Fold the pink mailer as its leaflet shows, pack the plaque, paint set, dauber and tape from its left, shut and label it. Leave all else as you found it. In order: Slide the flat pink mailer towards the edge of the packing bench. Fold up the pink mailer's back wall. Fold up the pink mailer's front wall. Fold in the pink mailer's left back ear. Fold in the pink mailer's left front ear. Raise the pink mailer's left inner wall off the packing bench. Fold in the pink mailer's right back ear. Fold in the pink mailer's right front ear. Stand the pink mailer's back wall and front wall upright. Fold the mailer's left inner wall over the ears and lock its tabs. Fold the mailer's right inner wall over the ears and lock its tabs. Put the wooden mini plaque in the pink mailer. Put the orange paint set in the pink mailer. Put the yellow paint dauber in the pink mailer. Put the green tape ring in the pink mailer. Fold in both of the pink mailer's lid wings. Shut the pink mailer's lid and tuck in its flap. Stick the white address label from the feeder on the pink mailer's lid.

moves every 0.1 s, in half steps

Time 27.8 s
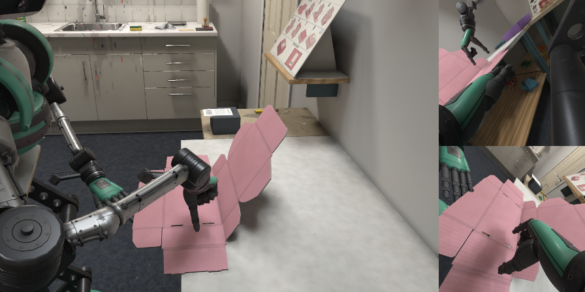C526 R487638445509600504501496600058t515497625i515596626m506544574r490540566l478539560e434590353 L426670472527593474433537564030t555396575i527356597m505346602r483358602l460377585e352603566

R489510587495496496500t500502499i500497499
R490508589495498496500t500503500i500495500
R492512573496498498500i500497500
R495522539t500514501i500487501m500500497r500500498l501500498
R500530510t500501500i500499500m500500499r499500500l501500500
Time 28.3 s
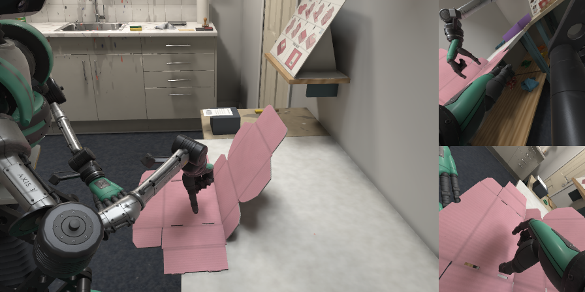C526 R485642463511599500498500600050t515502625i515590626m506544574r490540566l479539560e441598367 L426670473527593474433538564030t555396575i527356597m505346602r483358602l460377585e352603566

R499532498t500502500i500496500r499500500l500500499
R499532498t500495499i500506499m500500502r500500501l500500501
R499532498m500500501
R500528500 L503492501e509494506
R499518498t500499500i500503500 L503474501500498500500e512488511
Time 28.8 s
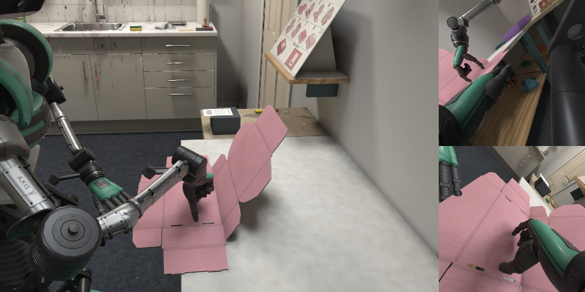C526 R485648463511599501498499600050t515502624i515589625m506544574r490540566l479539560e439600368 L425669472527593474433538565030t555396575i527356597m505346602r483358602l460377585e353603566

L506458498501496502500l501503503e510486515
Ri500505500 L508450497501496502500l500500499
L513450498501496502500l499498497
Ri501505500 L519450499501494502500l498495494
Ri501504500 L526452499501494502500m499499499r500496494l498497496
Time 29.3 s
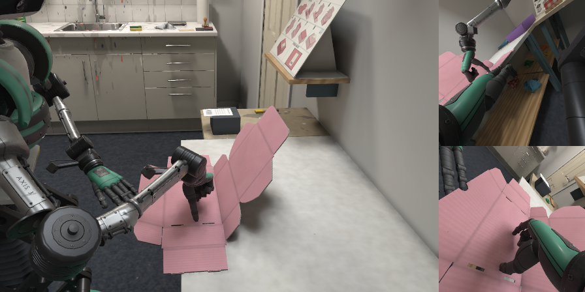C526 R485648464511599501498499600051t514502624i514591625m506544574r490540566l479539560e439600368 L427658472526593476430536562029t555396575i527356597m506348603r483360603l461378587e355600569

Ri501504500 L533456499502494499500r499494493l499498498
L539462500502494499500m497498498r498493491
Rt502499500i502504500 L543468500500494500500m497498498r498493490
L547474502501494502500m498499499r497493490l500501501
L550482502502494503500m500501500r496493489
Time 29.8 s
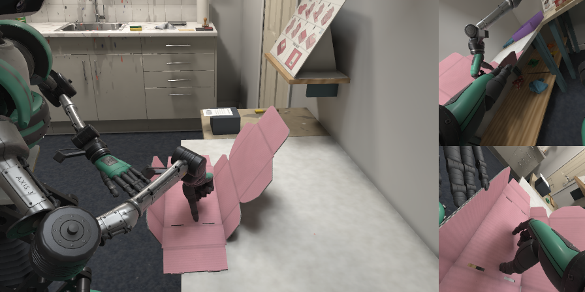C526 R485648464512599501498499600051t515502624i515592626m506544574r490540566l479539560e439600368 L435650472527594478427534559030t555396575i527356597m503345601r485359603l460377585e362600569

L551488504504496507500m501500500r496493489
L552492506506498508500m501501500r496495490
L552496509508500509500r496497494
Rt502498500 L549504508508500509500r496496493
L546510507507498510500r496497496
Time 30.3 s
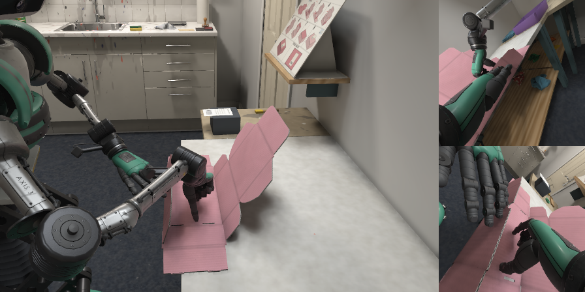C526 R485648463512599501498499600051t515502624i515592626m506544574r490540566l479539560e439600368 L445648473522596483425527560029t555396575i527356597m504347602r484356595l460377585e373601568

L542518508507498510500r496497497e543496492
L527512508506500508500e532492498
L502496506502504503500r496499500
L478484503497506499500
Ri501503499 L464482500495504496500r497500501
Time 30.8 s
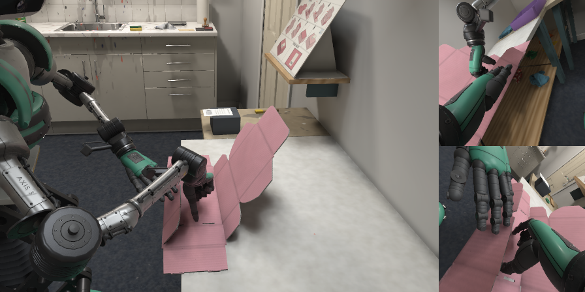C526 R485648464512599501498499600051t515502624i515592626m506544574r490540566l479539560e439600368 L448649474517597486425522563029t555396575i527356597m504347602r481352591l460377585e377598568

L457488498494500494500r498500502
Ri501502499 L455496494494498494500r498501502
Rt502498500i501501500 L454504493494500494500r498501501
L454514493494500494500r499502503
L454522493494500494500r500503504
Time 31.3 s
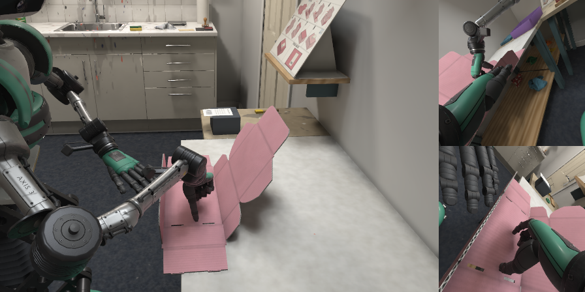C526 R485648464512599501498500600052t515501624i515593625m506544574r490540566l479539560e439600368 L437648473523595481427530562029t555396575i527356597m504347602r480353594l460377585e366598570

Ri501500500 L457530493494500494500r501503504
L470510499497504495500r502502502
L493460512500510500500
Ri501500501 L523424530502516503500r502500500
L553426546504516507500
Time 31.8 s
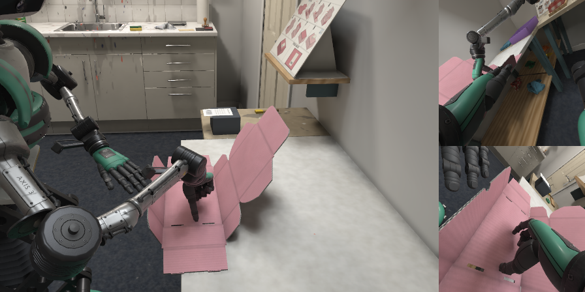C526 R485648464512599500498500600052t515501624i515593625m506544574r490540566l479539560e439600368 L431646474525594478431533564029t555396575i527356597m504347602r481355597l460377585e362592574

Ri500499501 L573442557504512507500
L580448562503508505500
L580450564502508503500
L576456569502506503500
L570464575501504502500
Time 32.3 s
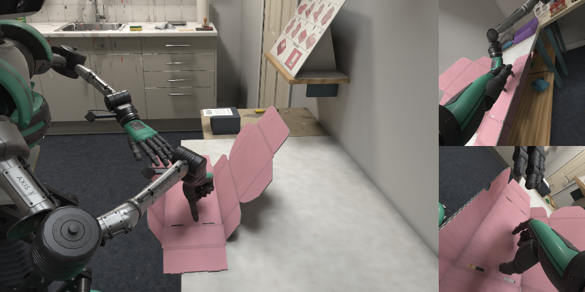C526 R485648464512599501498499600052t515501624i515593626m506544574r490540566l479539560e439600368 L450630491519596479437528572029t555396575i527356597m504347602r483356597l460377585e371577580

L563472583498502501500
L559478588497500499500
Rt503499500i501499500 L556482590
L557482592499500498500
Rt503500501 L557482592497500499500
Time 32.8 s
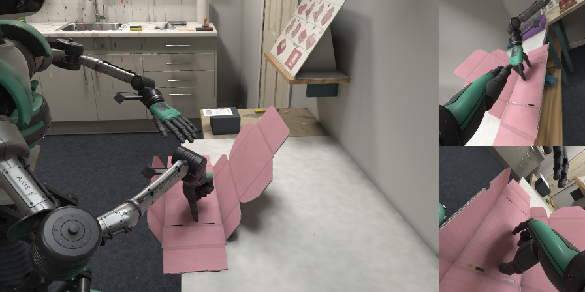C526 R485648464512599501498499600052t515501624i515593625m506544574r490540566l479539560e439600368 L466624513520596478437529572029t555396575i527356597m504347602r483356597l460377585e370572581

L545486573497500499500
L524494539499500498500
Ri500498500
Rt501502500i500495500l500500499
Rt500510501i500488501m500500497r500501498l500500498 L502500499
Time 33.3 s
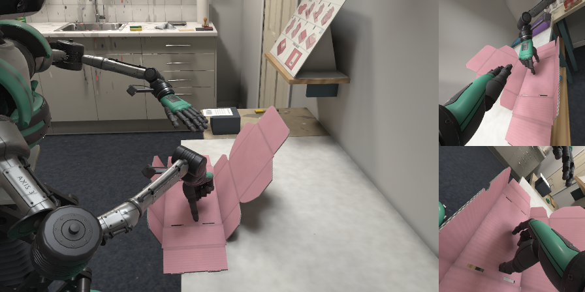C526 R485648464512599500498500600052t515501625i515592625m506544574r490540566l479539560e440600368 L471622522521595477438531572029t555396575i527356597m504347602r483356597l460377585e371572581

Rt501518500i501481500r500500497l501500497 Lt502501500i499501501m500500501
Rt501520500i501479500m500500497 Lt517516509i496508509m499515513r500506506l500501501
Rm500500497r500500497l501501497 Lt522544528i492517516m499563524r502544523l501514511
Rt502516499m500500497r500500497 Lt504573543i490532523m501600497r505589508l510557516
Rm500500497l500500498 Lt462591542i492525516m503589460r507592469l518579489
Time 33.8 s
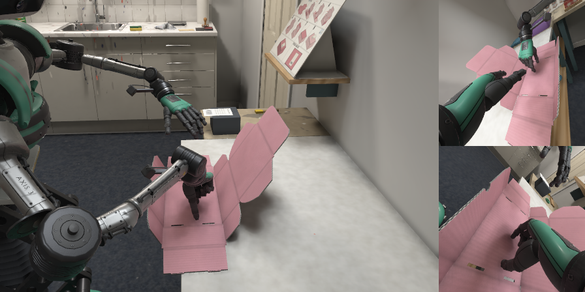C526 R485648463512599501498499600037t514510625i515579625m506544569r490540562l479540556e439600368 L471621522521595477438531572028t577434599i519373613m504409625r484400620l463396599e371572581

Rm500500497r500500497l500500498 Lt441577524i496521511m502548454r506558449l516565463
Lt456545507r503519462l513528460
Rm500500497r500501497l500501498 Lt475522497m500502493l505502481
Lt490508498m500500495r500501494l502500494
Rt502503500i501499500m500500497r500501498l500501498 Lt494495500i500505502l501500497
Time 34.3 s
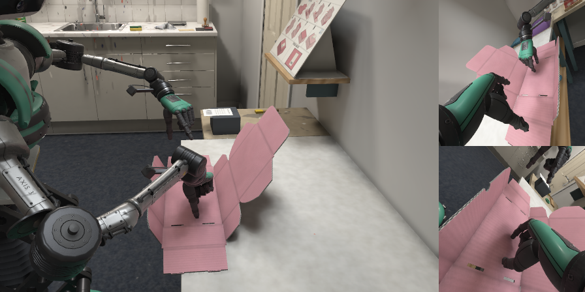C526 R485648464512599501498499600032t514514625i515578625m506544566r490541558l479540553e439600368 L471621522521595477438531572070t519510624i515394624m506457578r490460570l478461562e371572581

Rt502499501i501503501m500501498r500501498l500501498 Lt497496501
Rt502496501i501505501 Lt499494501m500500499
Rt501494500i500507500m500501500r499501500 Lt500495500i500506501
Rt501492500i500509500m500500502r499501501l501499501 Lt500496500
Rt501491500i500510500m500499503r500500503l501499503 Lt500497500i500505500
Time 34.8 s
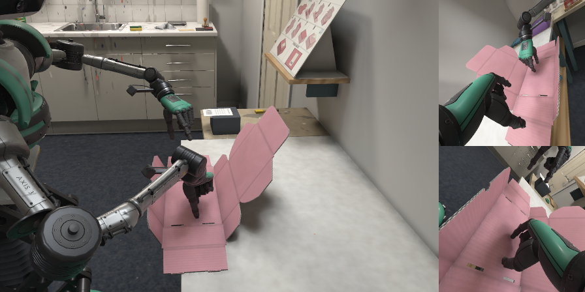C526 R485648464512599501498499600033t514514625i515578626m506545563r490542557l478542551e439600368 L471621522521595477438531572059t515503625i516402626m506456575r490460566l479461560e371572581

Rt501491500i500510500m500499504r500499503 Lt500496500i500504500
Rt501491500m500499504r500499504l500499503
Rt501490500i500508500m500500504l500499503 Li500504500
Rm500500503r500500503 Lt500497500
Ri500505500m500500502l500500502 Lt499497500i499503500
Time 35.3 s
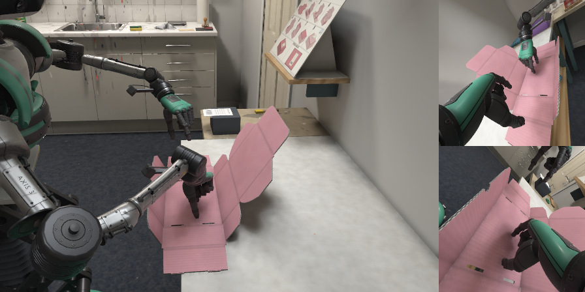C526 R485648464512599501498499600038t513512625i515586626m506544570r490541562l478540556e439600368 L471621523521595477438531572050t515497625i516409626m506456575r490460566l479461560e371572581

Rm500500502 Lt499497500i499504500
Rr500499501l501500501 Lt500497500
Rr500499501 Lt500497500i500503500
Rm500500501l501500501 Lt500497500i500503500
Rr500500501 Lt500497500i500503500
Lt500497500i500503500
Li500503500
Lt500497500i500503500
Rt502492500 Li500504500
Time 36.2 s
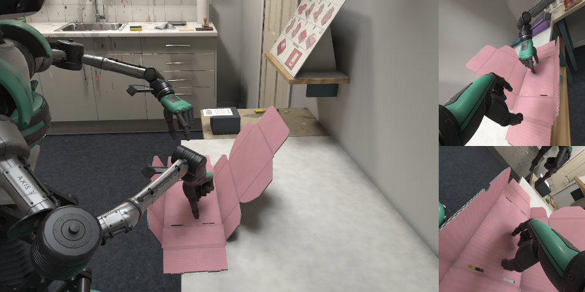C526 R485648464512599501498500600040t513511625i514588626m506544572r490540564l479540558e439600368 L471621523521595477438531572037t515489625i515418626m506456575r490460566l479461560e371572581

Lt500497500i500504500
Lt500497500i500504500
Lt500497500i500505500
Lt500497500i500505500
Lt500496500i500506500
Lt500496500i500506500
Lt500496500i500507500
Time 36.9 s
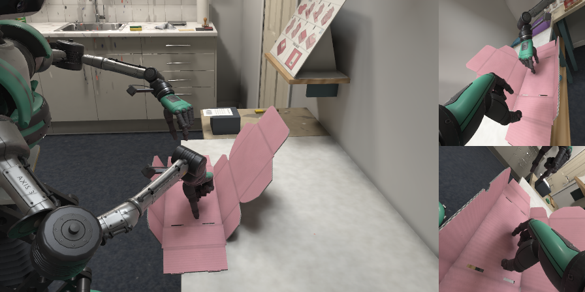C526 R485648464512599501498500600040t514511625i514588626m506544572r490540564l479540558e439600368 L471621523521595477438531572027t515484625i515427626m506456574r490460566l479461560e371572581

Lt500495500i500507500
Lt500495500i500507500
Lt500495500i500507500
Lt500495500i500507500
Lt500494500i500507500
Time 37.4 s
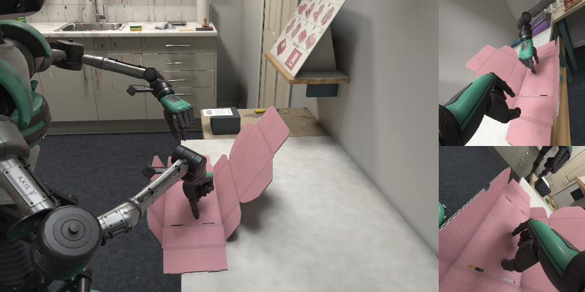C526 R485648464512599501498500600040t514510625i514588626m506544572r490540564l479540558e439600368 L471621523521595477438531572015t515477625i515437626m506456574r490460566l479461560e371572581

Lt500494500i501507500
Lt500494500i501507500
Lt500494499i501508499
Lt500494500
Lt500494500
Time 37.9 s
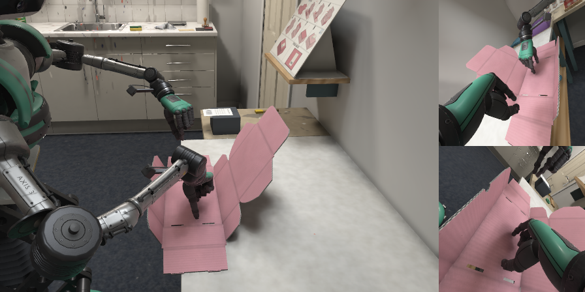C526 R485648464512599501498500600041t514510625i514588626m506544572r490540564l479540558e439600368 L471621523521595477438531572001t515468624i516448626m506456574r490460566l479461560e371572581

hold
Lt500494500i500501500
Lt500494500
Lt500494500
Lt500496499i500504499e501510497
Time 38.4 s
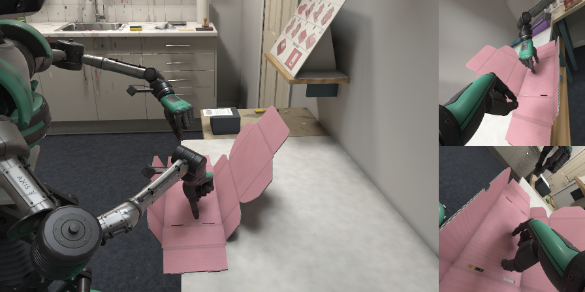C526 R485648464512599501498500600041t514510625i514588626m506544572r490540564l479540558e439600368 L471621523521595477438531572000t515461625i517448626m506456574r490460566l479461560e371572581

Lt502482493i503518493m500500498r500500498l500500499e496528493
L503502498t501487495i502514495m500500497r500500497l501500497e494538492
Lt500496499i500503499m500500497r500500497e495540489
Lt500498499i499499500m500500497r500500497l501500497e494542487
Li500499500r500499499l500499499e494544485
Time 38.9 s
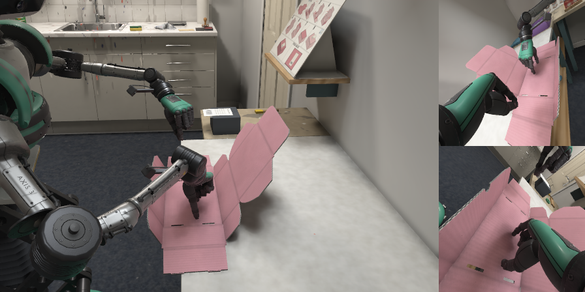C526 R485648464512599501498500600041t514510625i514588626m506544572r490540564l479540558e439600368 L471622522521595477438531572000t514461625i517450625m506456572r490460563l479461557e370581578

Lm501500500r500499500l500500501e495548482
Lm500500502r500500502e495552479
Le496556473
Ll500500501e499558470
Le501560463
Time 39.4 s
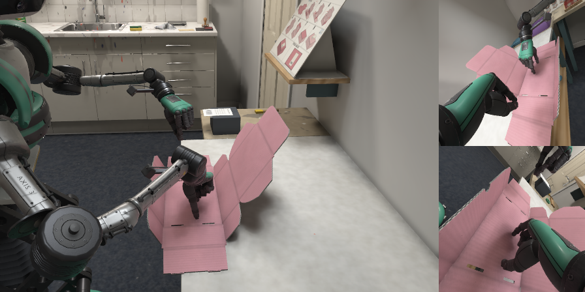C526 R485648464512599501498500600041t514510625i514588626m506544572r490540564l479540558e439600368 L471622522521595477438531572000t514462625i517451625m506456572r490460564l479461558e368594572

L503502501e502562457
L511506517495500496500e502554460
L520514533492500491500e500536471
L525520544489500488500e499522481
L526520545489500488500
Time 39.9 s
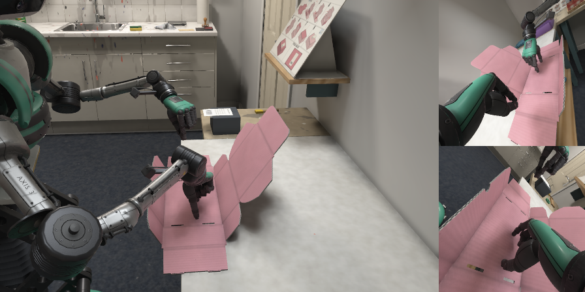C526 R485648464512599501498500600041t514510625i514588626m506544572r490540564l479540558e439600368 L474624528526592472440538570000t514462625i517451625m506456572r490460564l479461558e368606564

L525520544489500488500
L526520543488498486500
L526520543487498487500
L527520544488500489500
L527520544489500488500
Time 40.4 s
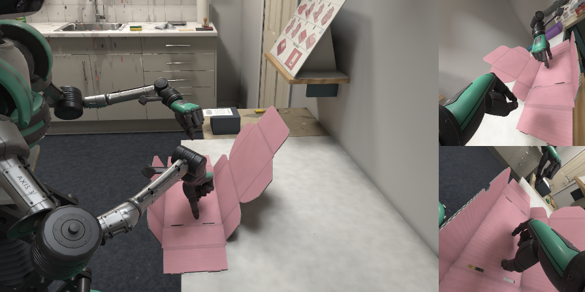C526 R485648464512599501498500600041t514510625i514588626m506544572r490540564l479540558e439600368 L481628539536585462444552565000t514462625i517451625m506456572r490460564l479461558e372609560

L528522541489498488500t500497499
L543530514490496492500
L564538483492492498500
L579544463492490503500i501499500
L580546461493488504500
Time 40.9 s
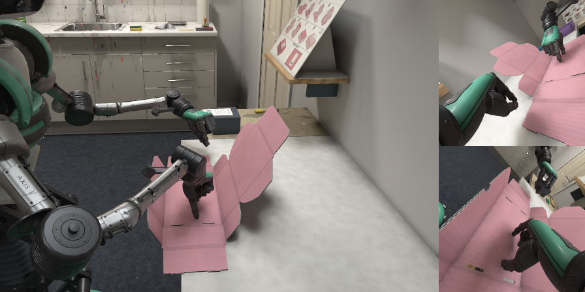C526 R485648464512599501498500600041t514510625i514588626m506544572r490540564l479540558e439600368 L494636540542580456445561557000t514462625i517451625m506456572r490460564l479461558e384612553

L577546457493488504500
L572542453495488503500
L551532436
L524520421500496500500
L483508439505500489500
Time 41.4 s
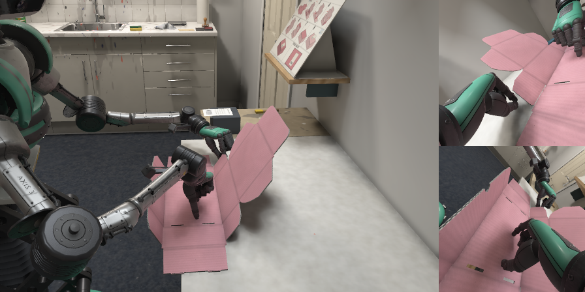C526 R485648464512599501498500600041t514510625i515588626m506544572r490540564l479540558e439600368 L508644528543579455440562551000t514462625i518451625m506456572r490460564l479461558e395613543

L455500473507502478500
L437494492514498471500e410536503
L437488489519494470500e401532504
L443482480528492481500
L454482471533492495500
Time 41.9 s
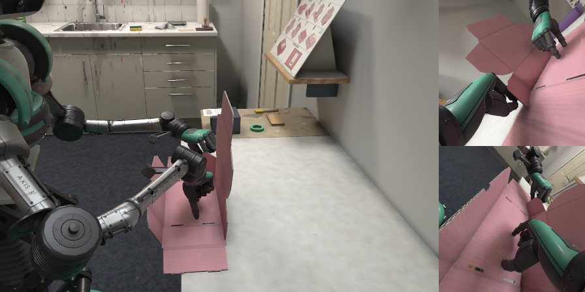C526 R485648464512599501498500600041t513510625i514588626m506544572r490540564l479540558e439600368 L495643521559574468451564558000t514462625i518451625m506456572r490460564l479461558e374621543

L464482461537494504500
L470486455537496509500
L477488448537498511500i500498500
L484490441533498514500
L496494437530498516500
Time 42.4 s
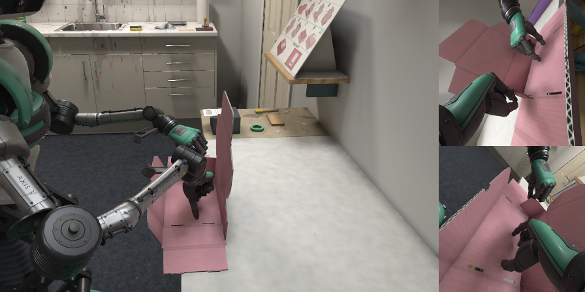C526 R485648464512599501498500600041t514510625i514588626m506544572r490540564l479540558e439600368 L487639510554584496445540573000t514462625i518451625m506456572r490460564l479461558e368618550

L507502435526498516500
L519508439521500517500
L527514443517500518500
L537522451511502517500
L541524460508502516500
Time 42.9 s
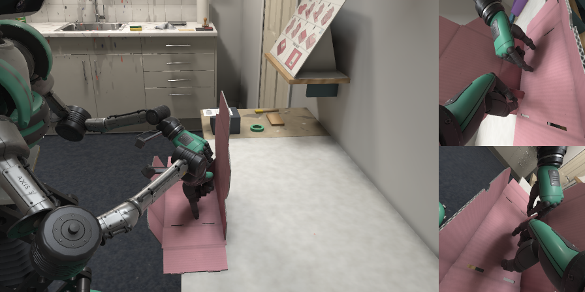C526 R485648464512599501498500600041t513510625i514588626m506544572r490540564l479540558e439600368 L491641496542590511440519578000t514462625i518451625m506456572r490460564l479461558e382620540

L512494485505502511500
L471456510499502506500
L449430532492508503500e471492539
L450426544486514505500e473484545
L453436556482520505500e467480551
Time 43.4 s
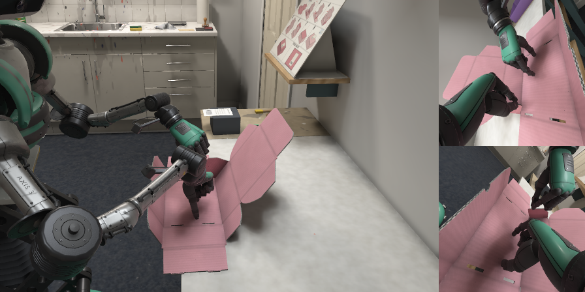C526 R485648464512599501498500600041t513510625i514588626m506544572r490540564l479540558e439600368 L485631498537593507444517581000t514462625i518451625m506456572r490460564l479461558e382618545

L450450565476522504500e455480552
L443474570473522499500
L437496571471520496500
L434510574469520494500
L434514574469520494500
